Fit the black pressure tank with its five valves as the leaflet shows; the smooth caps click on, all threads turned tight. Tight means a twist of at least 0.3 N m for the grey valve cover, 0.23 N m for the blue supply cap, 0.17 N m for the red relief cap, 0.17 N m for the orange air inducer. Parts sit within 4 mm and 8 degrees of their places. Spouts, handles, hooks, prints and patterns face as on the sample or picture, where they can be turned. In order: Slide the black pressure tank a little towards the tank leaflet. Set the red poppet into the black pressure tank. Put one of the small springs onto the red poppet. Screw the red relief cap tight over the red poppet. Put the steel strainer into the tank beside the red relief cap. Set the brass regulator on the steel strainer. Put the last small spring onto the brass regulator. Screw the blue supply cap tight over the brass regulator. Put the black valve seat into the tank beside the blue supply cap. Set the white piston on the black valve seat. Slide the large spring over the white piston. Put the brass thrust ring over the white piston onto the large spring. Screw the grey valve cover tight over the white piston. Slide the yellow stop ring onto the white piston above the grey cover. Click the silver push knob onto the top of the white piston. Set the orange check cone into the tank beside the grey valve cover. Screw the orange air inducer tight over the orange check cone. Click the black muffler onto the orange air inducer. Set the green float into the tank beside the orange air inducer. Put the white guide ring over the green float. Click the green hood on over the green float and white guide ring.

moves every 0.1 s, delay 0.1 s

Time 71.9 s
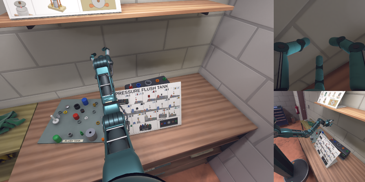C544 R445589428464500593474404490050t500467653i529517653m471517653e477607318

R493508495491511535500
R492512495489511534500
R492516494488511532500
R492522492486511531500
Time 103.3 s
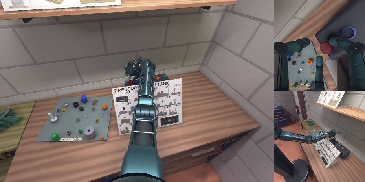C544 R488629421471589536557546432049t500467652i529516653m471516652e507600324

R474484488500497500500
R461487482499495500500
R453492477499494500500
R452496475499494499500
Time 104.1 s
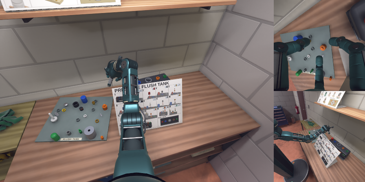C544 R458622405466589530567545441049t500467652i529517653m471516652e493609319

R458510468500493499500
R459513467499493500500
R461515466499494500500
R463517465499494499500
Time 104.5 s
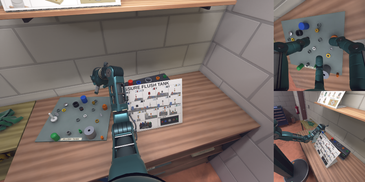C544 R437627390464590526574544449049t500467652i529517653m471516652e483619311

R466519464499493499500
R467521463499493500500
R469523463499494500500
R470525463499494499500
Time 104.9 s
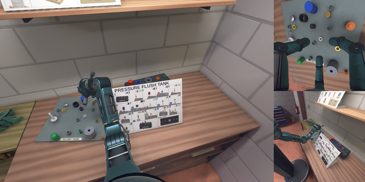C544 R424634377463590522578543455049t500467652i529517653m471516652e478625304

R472526462500493499500
R473527462500493500500
R475529462499494500500
R476530463499494499500
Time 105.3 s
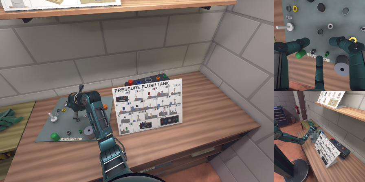C544 R412645361462591518582542462049t500467652i529517653m471516652e475632293

R478531464499494499500
R481531467500494500500
R487528476500496500500
R493523486500497500500
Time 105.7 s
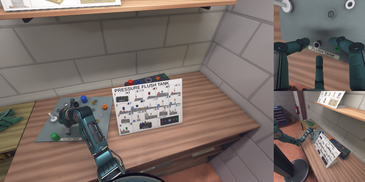C544 R402658346462591514586541469049t500467652i529517653m471516652e474638282

R497513494
hold
hold
R499501501i498499499
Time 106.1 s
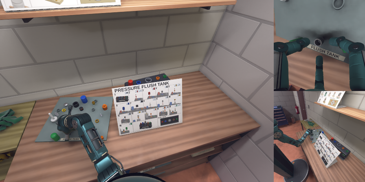C544 R400664342462591513587541471049t500467652i529517653m471516652e475640279

R493504503
R487508504499500500500t500506499i491495497m508496498
R486511504t500501500i499499500m501499500
R489511503t500504499i495497499m505497499
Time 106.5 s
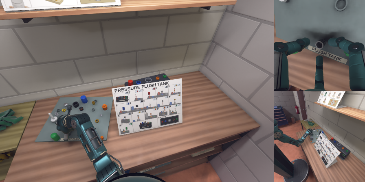C544 R397666343462591513587540471045t500469652i526515652m473516652e473639280

R494507502t500511497i487492495m514492495
Rt500502500i498499500m502499500
Rt500496502i506503502m495503502
Ri510506503m491505503
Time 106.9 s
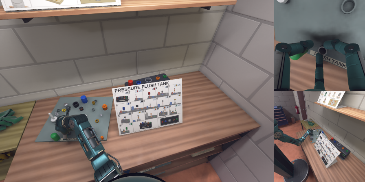C544 R395669344462592512587540471026t500477650i517510649m482510649e472638281

Rt500501501i501500502m499501502
R500500500500501500500t500509500i492495501m508496501
Rt500512500i490494500m510494500
Rt500511500i490494500m511494500
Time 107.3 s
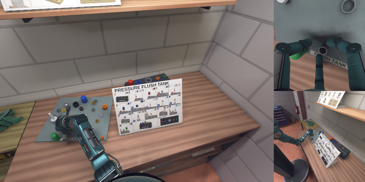C544 R395669344462591513587540470035t500474653i522513653m477513653e472638281

Rt500504499i495497498m505497498
Rt500503498i493496496m507496496
hold
hold
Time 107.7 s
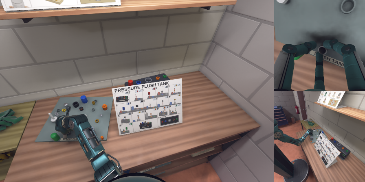C544 R395669344462591513586540470019t500484652i516509653m483510653e472638281

hold
hold
R501498500
R503489503
R506479507500501500500
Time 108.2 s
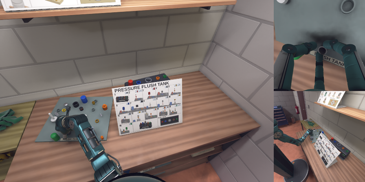C544 R395668344462592513586540470018t500485651i516509652m483510652e472638281

R512469516500504500500
R519465524500506500500
R524463529500507500500
R526464530500507500500
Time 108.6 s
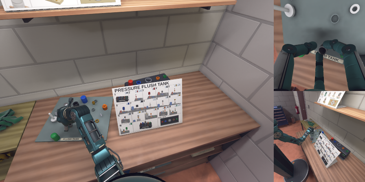C544 R402653353463591516584541464018t500485651i516509652m483510652e472635287

R527466531500507500500
R529467532500508500500
R530469532500508499500
R531470532500508499500
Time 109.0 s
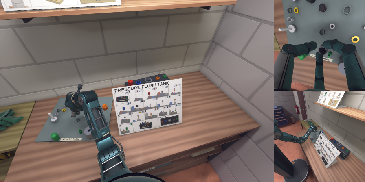C544 R413641365464591519580541456018t500485651i516509652m483510652e473631294

R532471532500508500500
R534473532500509500500
R535475531500509500500
R537477531500509500500
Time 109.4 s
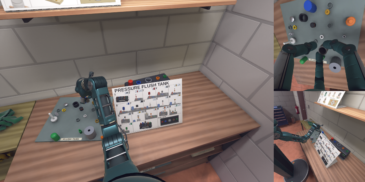C544 R427629378467591523574540446018t500485651i516509652m483510652e477624304

R538479531500508500500
R540482531501508499500
R542485530501509499500
R543488529500509500500
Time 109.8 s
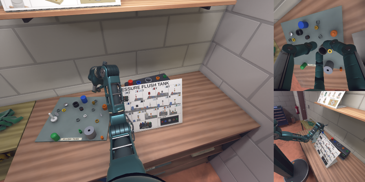C544 R443621391470591527567540438018t500485651i516509652m483510652e483617313

R544491528500509500500
R545495527500509500500
R546498526501509500500
R548501525501509500500
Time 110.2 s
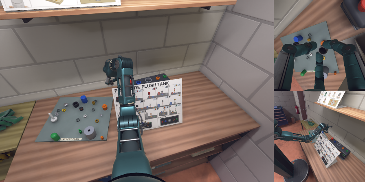C544 R462618403474592531558540429018t500485651i516509652m483510652e491611318

R548504523500509500500
R548508521500508499500
R548510520501508499500
R547513519501508500500
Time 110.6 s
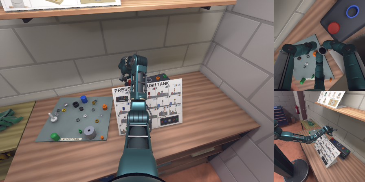C544 R483620412478592534549540423018t500485651i516509652m483510652e501607321

R546516518500508500500
R542519516500507500500
R532520512500505500500
R520518507501503499500
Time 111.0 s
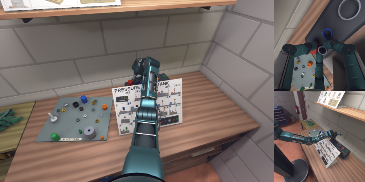C544 R503628420482592536540540418018t500485651i516509652m483510652e511603323

R509511503501502499500
hold
hold
hold
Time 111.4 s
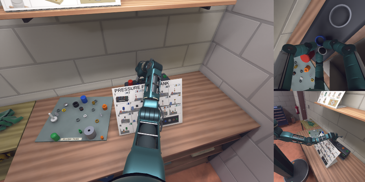C544 R506631421483591537539541417018t500485651i516509652m483510652e512603322

hold
hold
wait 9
R496502507
R492505514
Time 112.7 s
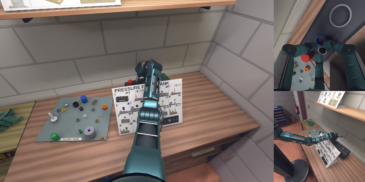C544 R505631421483591537539541417018t500485651i516509652m483510652e511602323

R492508513
R496511507
R499513503
R500512501
